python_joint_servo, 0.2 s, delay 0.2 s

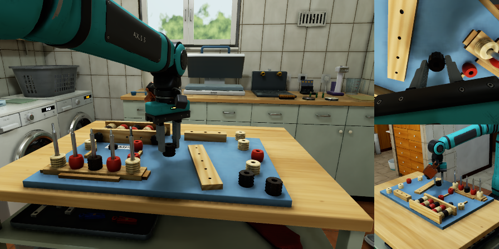R joints 15 -8 108 0 79 -57, 560 -135 956, 0 0 -100, -67 74 0, 36. Camera -37 -218 1180, 96 6 -26, 6 -100 0
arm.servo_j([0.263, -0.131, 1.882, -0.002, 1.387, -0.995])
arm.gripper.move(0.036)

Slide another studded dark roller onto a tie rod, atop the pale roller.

arm.servo_j([0.155, -0.173, 1.771, -0.002, 1.542, -0.888])
arm.gripper.move(0.026)
